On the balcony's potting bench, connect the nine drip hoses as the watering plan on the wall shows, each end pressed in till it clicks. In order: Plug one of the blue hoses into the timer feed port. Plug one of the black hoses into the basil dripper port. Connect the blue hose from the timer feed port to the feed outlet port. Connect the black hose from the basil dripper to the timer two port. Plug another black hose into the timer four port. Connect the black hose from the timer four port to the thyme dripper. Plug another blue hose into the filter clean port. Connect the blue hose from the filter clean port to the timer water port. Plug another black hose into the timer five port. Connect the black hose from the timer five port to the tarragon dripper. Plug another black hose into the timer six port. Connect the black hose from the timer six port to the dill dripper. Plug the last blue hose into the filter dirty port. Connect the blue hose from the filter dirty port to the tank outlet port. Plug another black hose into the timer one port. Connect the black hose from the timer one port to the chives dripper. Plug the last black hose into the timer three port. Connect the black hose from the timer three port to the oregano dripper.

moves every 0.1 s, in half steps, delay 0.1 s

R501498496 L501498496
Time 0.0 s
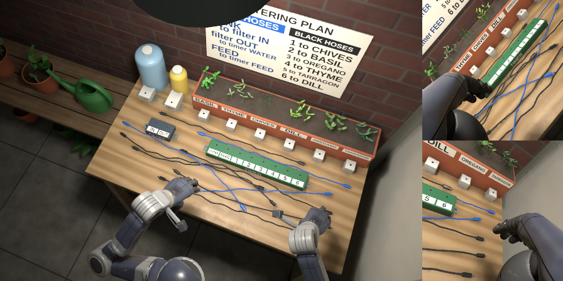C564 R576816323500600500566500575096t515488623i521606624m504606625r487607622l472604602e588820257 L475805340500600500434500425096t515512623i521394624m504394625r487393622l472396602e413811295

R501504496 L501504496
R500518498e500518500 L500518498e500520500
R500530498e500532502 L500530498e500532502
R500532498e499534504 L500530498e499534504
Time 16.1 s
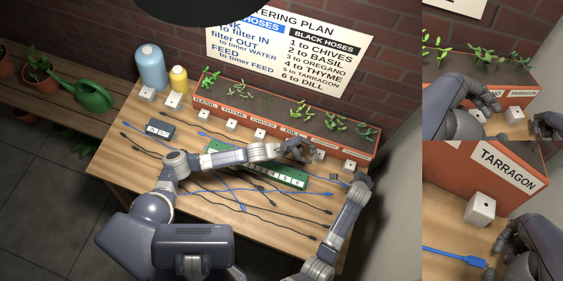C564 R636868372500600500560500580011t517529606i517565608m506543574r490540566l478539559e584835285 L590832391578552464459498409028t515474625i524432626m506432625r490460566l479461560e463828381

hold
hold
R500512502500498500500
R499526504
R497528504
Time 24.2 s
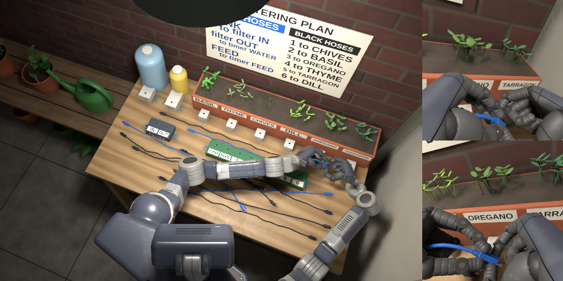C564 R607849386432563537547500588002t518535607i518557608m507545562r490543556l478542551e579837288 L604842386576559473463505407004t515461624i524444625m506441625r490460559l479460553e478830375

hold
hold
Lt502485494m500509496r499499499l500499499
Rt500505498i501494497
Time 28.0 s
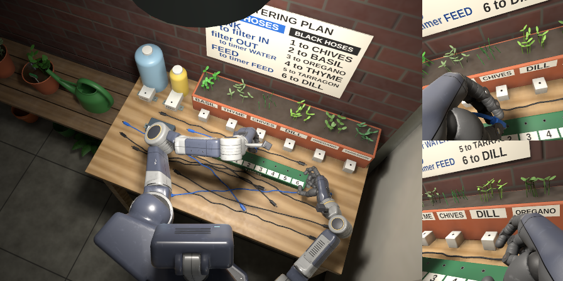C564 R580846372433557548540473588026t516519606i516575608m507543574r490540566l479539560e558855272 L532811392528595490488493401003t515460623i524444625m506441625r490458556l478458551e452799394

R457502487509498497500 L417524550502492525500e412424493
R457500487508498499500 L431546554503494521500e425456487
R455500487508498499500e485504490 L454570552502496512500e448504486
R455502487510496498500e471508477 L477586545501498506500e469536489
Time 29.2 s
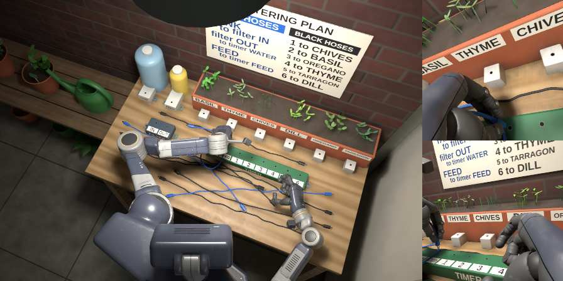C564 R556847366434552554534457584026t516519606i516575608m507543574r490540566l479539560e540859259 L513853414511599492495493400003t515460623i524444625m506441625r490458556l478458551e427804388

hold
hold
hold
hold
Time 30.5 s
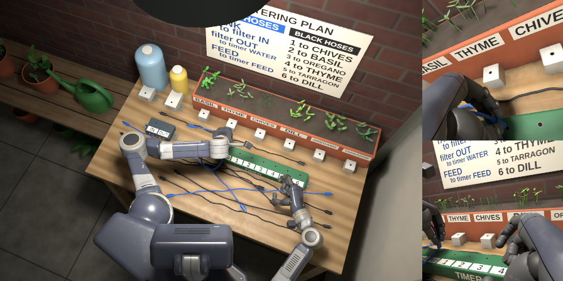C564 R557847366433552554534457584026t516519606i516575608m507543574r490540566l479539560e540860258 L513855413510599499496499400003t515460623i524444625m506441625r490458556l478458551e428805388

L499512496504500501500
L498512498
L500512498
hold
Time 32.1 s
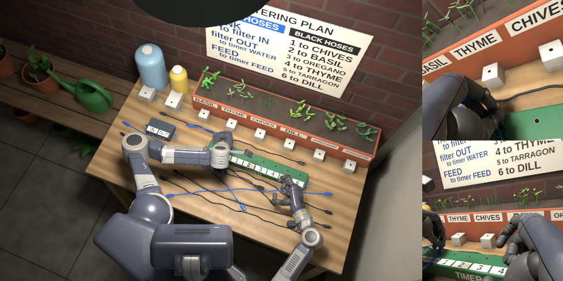C564 R557847366434552554534457584026t516519606i516575608m507543574r490540566l479539560e540860259 L513859412509599507497507400000t517446619i524445625m505454620r490457556l478458551e429806388

L499518496t499507503i498503499m501493504r500501503l501501503
L496522497t499505503i498504499m501494504r500501504l501501503
L496524497t499503502i498505498m501495503
L494518499t499502501
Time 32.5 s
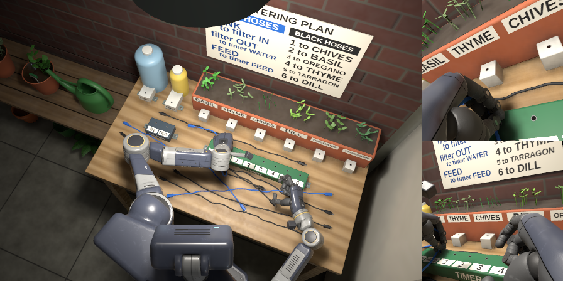C564 R557847366433552554534457584026t516519606i516575608m507544574r490540566l479539560e540860259 L514862412508599508496508400000t517448620i524445625m505454621r490459560l479460555e430808388

Lt499504502i498504499l500500501
Lr500500501
hold
hold
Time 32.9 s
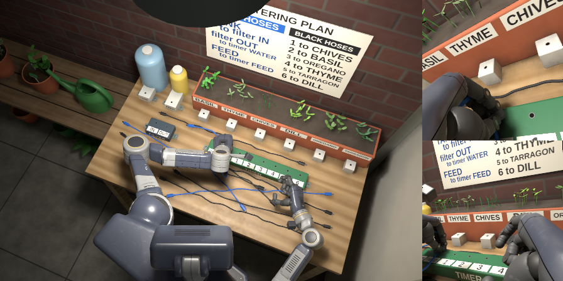C564 R557847366433552554534457584026t516519606i516575608m507543574r490540566l479539560e540860259 L514862411509599508496508400000t517449621i524445626m506454620r490459561l479460556e430809388

Li498505498
Ll501500501
Lt499502501
Lt499501500i498506498m500496503
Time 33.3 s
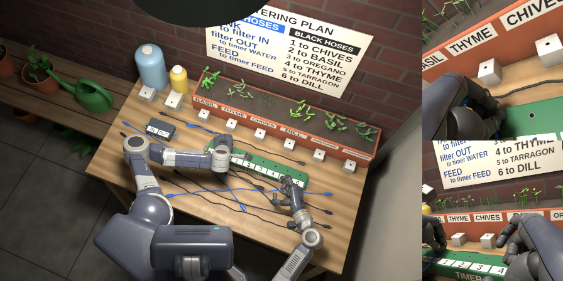C564 R557847366433552554534457584026t516519606i516575608m507543574r490540566l479539560e540860259 L514862411509599508496508400000t517449621i524445625m506454620r490459562l479460556e430809388

Lt499500500l500500499
Lt499499500i498507498
Lt500498499m501497502r500500499
Lt500496499
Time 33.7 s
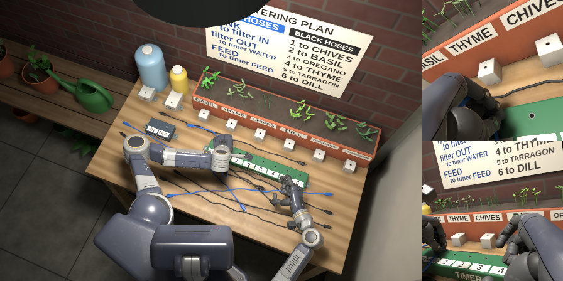C564 R557847366433552554534457584026t516519606i516575608m507543574r490540566l479539560e540860259 L513862412508599508496508400000t517449621i524445626m505455621r490459562l479460556e430809388

L496506501t500495498i497508497m500498502l500500499
L498496498t500494497m500498501r500500499e503492505
L501488496t500493497i497510496m500499501
Lt500495498i498509497
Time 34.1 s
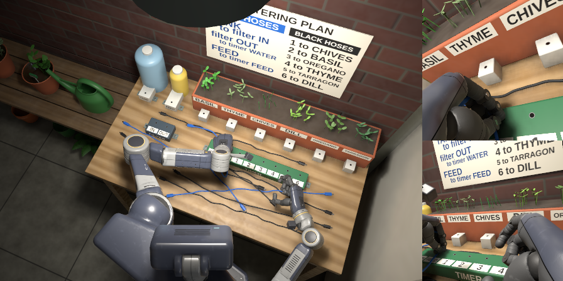C564 R557847366433552554534457584026t516519606i516575608m507544574r490540566l479539560e540860259 L513862411508599508496508400000t517449621i524445626m505454621r490459561l478460555e430808388

L498494498t500498499i498507497m501497502
Lt500497499i498508497m500498502r500500499
Lt500496498i497508497r500499498l500499498
Lt500495498i497509497m500499501
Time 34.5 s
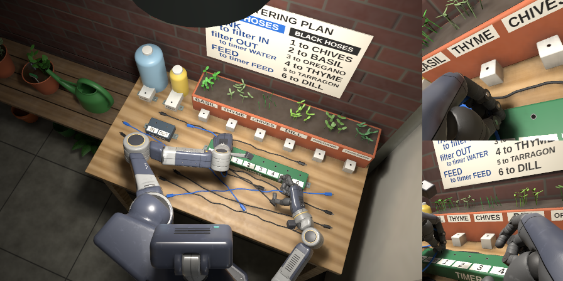C564 R556847366433552554534457584026t516519606i516575608m507543574r490540566l479539560e540860259 L513861411508599507497508400000t517449621i525445626m506454621r490459560l478460555e430807389

Lt500494497r500499498l501499498
L500502498i497510496r499499498l500499498
Lm501500500r499499498
L500500498
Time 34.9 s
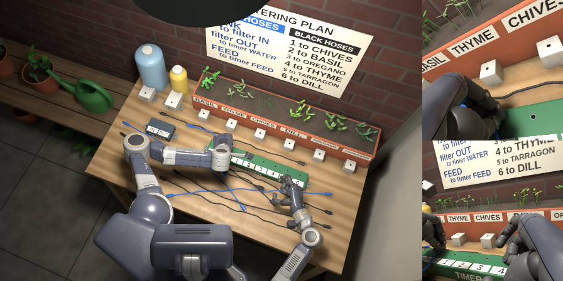C564 R557847366433552554534457584026t516519606i516575608m507543574r490540566l479539560e540860259 L513861411508599508497508400000t517448621i524445626m505454621r490458558l479459552e430807388

Lr500500499
hold
hold
L500506498
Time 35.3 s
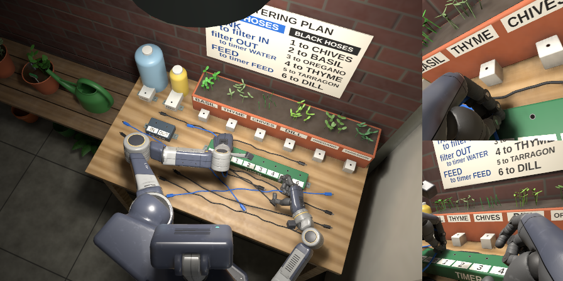C564 R557847366433552554534457584026t516519606i516575608m507543574r490540566l479539560e540860259 L514861411508599507497508400000t517449621i524445626m506454621r490457556l478458551e430807389

L498516498
L499516496502500500500t500492496i497511496
Lt500492497i497510496m500499501
L498508500t500491496m500499501
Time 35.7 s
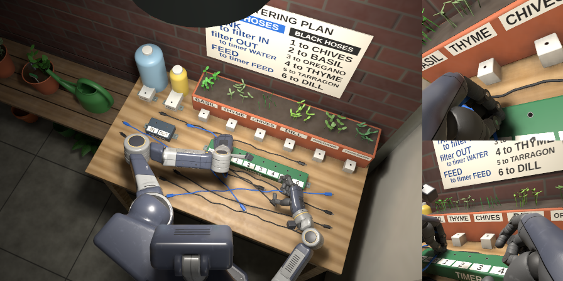C564 R557847366434552554534457584026t516519606i516575608m507543574r490540566l479539560e540860259 L514862411508599509497509400000t517449621i524445626m506455620r490457556l478458551e430809388

Lt500490496i497511496m500500501r500500501l501501501
Lt501489495
Li497512495m500500501r500500501
L498496498t500493497i497509496m500497502r500501502l500500502
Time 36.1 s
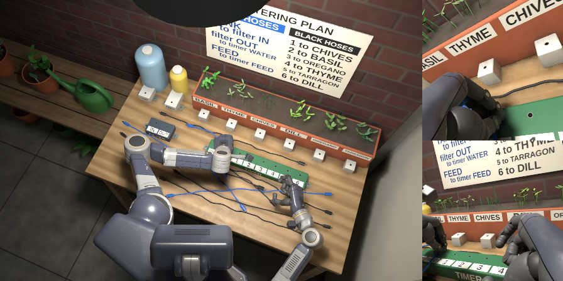C564 R557847366433552554534457584026t516519606i516575608m507543574r490540566l479539560e540860259 L514862411508599509497509400000t517448621i525445626m505456620r490457557l478459552e430809388

L498480498t499507501i499500498m501489504r500502504l501502503
L500464498t498520503i499492499m501481505r500501503l500501505e501480506
L501458496t498523504i499491500m501479506r500503504l500501503e503474509
L501460496i499491500m501481504r500502503
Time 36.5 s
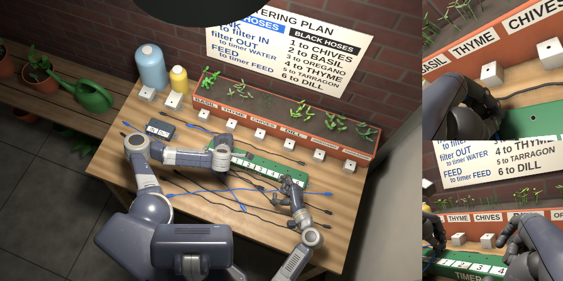C564 R557847366434552554534457584026t516519606i516575608m507544574r490540566l479539560e540860259 L514857411508599508497509400000t517457622i524441625m506445623r490459561l478461556e431805389

L501464496502500500500i499494500m500489501r500501503l500500502
L500476498m500493501
L500490498
Lm500499500r500499501l501500501
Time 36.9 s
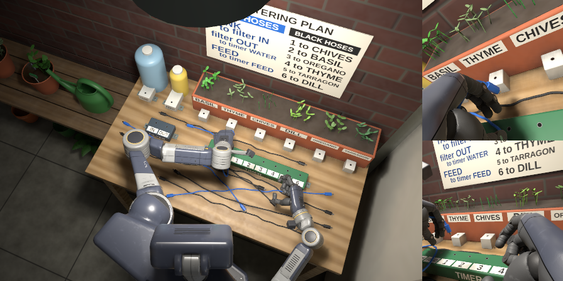C564 R557847366433552554534457584026t516519606i516575608m507543574r490540566l479539560e540860259 L514851411508599509497509400024t515471625i523433625m506431626r490461564l478461558e431803390

Li500499501m500499500r500499502
Lt501490497i500503499m500505498r500499500
Lt502480494i499508498m500510497r500499498l500500498
Lt503473490i499513496m500514495r500500497
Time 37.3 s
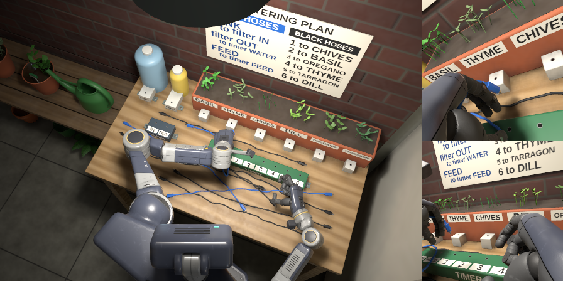C564 R557847366434552554534457584026t516519606i516575608m507543574r490540566l479539560e540860259 L514851411508599509497509400018t516466623i523434625m506432625r490460565l479461559e431803390

Lt502479491i499510497m499511496r500500497l501500497
L498498498t501491497r500500497
Lt500501501i500501500m500500501r500500497l501499498
Lt499505503i500500501m501498502r500500497l500500498
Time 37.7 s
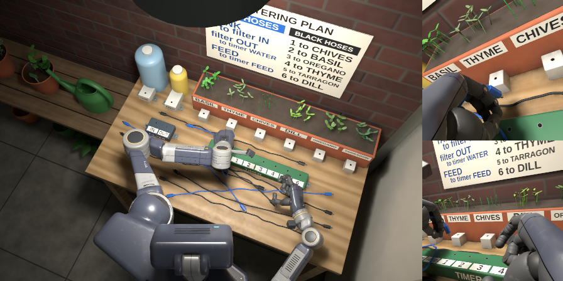C564 R557847366434552554534457584026t516519606i516575608m507543574r490540566l479539560e540860259 L514851411508599509497509400000t517449618i523441623m505443621r490460562l479460556e431803390

Lt499507503i500499501m501497502l500500498
Lt499507504i500499501r500499497l500500498
Lt499506503l500499498
Lm500498501r500498499l500499499
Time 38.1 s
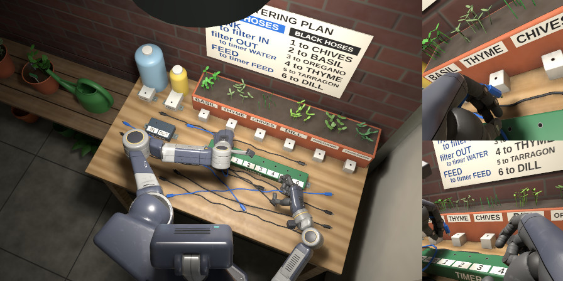C564 R557847366433552554534457584026t516519606i516575608m507543574r490540566l479539560e540860259 L514851411508599509497509400001t516456621i523440624m506440623r490460559l479460554e431803390

Lm500499501r499499501l500500501
R503498496 L503492490498500500500t500502500m500499501r500500502l500500502
R509494493 L515476466491504503500i500500501r500501503l500501503
R518490491 L527462441483508505500t500502501r500501503
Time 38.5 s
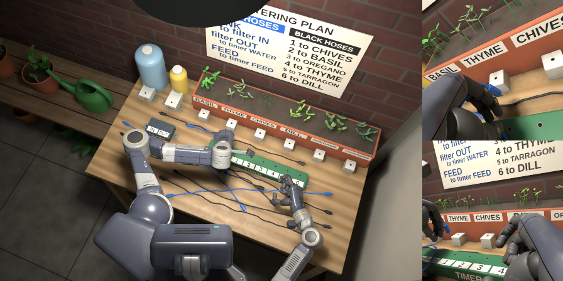C564 R557847366433552554534457584026t516519606i516575608m507543574r490540566l479539560e540860259 L514851410508599508497509400005t515459623i523439625m506439624r490458559l478460554e431803390

R524488488 L536456425476508509500l501501502e554480518
R528486486 L542458413474510508500r500500502e568478516
R531484484 L546468408472512510500l501500501e575478513
R533484483 L547480406470514510500t500503501i500502500m500501501r500500504l500500503e575456511
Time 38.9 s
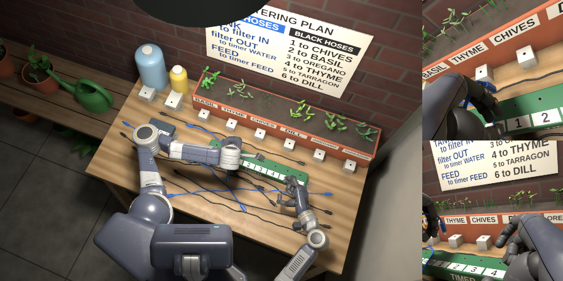C564 R562844364434552554534457584026t516519606i516575608m507544574r490540566l479539560e542859260 L521842395503600492490493401007t515461624i523439626m506439625r490459562l479461556e443799393

R533484483 L545490406470512510500t500510500i500496500m500496501r500501503l500500502e569450509
R533482483 L545496404470512510500i500495500m500495501r500500502l500500502e575466499
R533482483 L547498402470512510500i500494499m500495500r500500501e574476495
R533482485 L547500404471512508500m500497500e577488487
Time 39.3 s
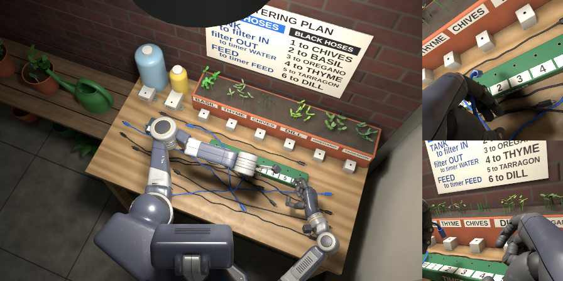C564 R569841361434552554534457584026t516519606i516575608m507543574r490540566l479539560e545859262 L532839373494595470482470406017t515469624i523437626m506436626r490460565l479461559e459791395

R533482485 L545502404471512508500e573508483
R533482485 L545500404470512510500i501499500e572520479
R533484485 L545502404470512510500m500501499e573522473
R529486484 L545506406472512508500e570526468
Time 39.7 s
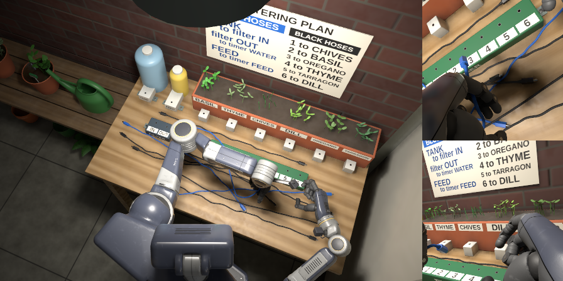C564 R577837358434552554534457584026t516519606i516575608m507543574r490540566l479539560e550858265 L542839351484585450477448418023t515471624i524434625m506433626r490460566l479461559e476791392

R524486488 L542516409472512508500i500500501m500502500e564530465
R520488489 L534530424477510507500e550534467
R513490492 L519546454487506504500m501502500e526534478
R509492495 L507548481494502501500i499501500m501502500e508526489
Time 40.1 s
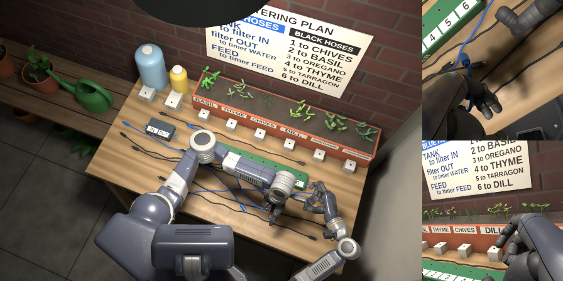C564 R583834355433552554534457584026t516519606i516575608m507543574r490540566l479539560e554857267 L552843331473572436474431432023t515471624i524434626m506434625r490460566l479461559e490797384

L499528496
Li499502500
L498500500m500501500
hold
